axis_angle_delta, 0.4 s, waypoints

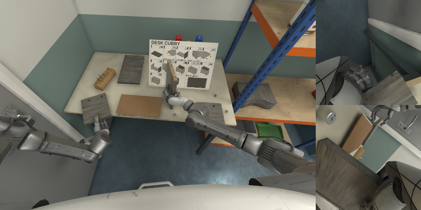R 678 -128 929, 100 8 0, -8 100 -1, 11, tips 16 34 134, 25 61 135, 10 61 135, -11 61 132. L 573 316 806, 95 30 0, 0 0 100, 45, tips 14 -20 134, 24 -82 136, 6 -81 135, -11 -82 132. Base. Head -5 56. Camera 126 -6 1586, 56 -5 -83, -9 -100 0

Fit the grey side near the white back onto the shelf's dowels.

right position: 0.0 0.0 -0.1; rotation: 0.45 0.89 -0.02 0.2; gripper: 0.1; thumb: 0.3 5.6 -3.5; index: -0.7 -3.2 -1.9; middle: -0.4 -1.7 -0.9; ring: 0.0 -1.0 -0.4
left position: 0.5 0.1 0.0; rotation: -0.46 0.74 -0.48 0.1; thumb: 0.0 0.0 0.0; index: 0.0 0.1 0.0; middle: 0.0 0.1 0.0; ring: 0.0 0.0 0.0
base: 0.0 0.0 0.0
